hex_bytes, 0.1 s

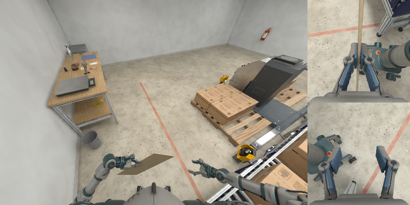R 294 901 224, -57 72 40, 57 0 82, 67. L -100 818 221, 73 67 13, 16 2 -99, 3. Base. Head 0 44. Camera 1839, 0 70 72, 100 0 0

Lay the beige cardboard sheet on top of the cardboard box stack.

8008008008008008004D5800800800800800800FFF9957F9782800800
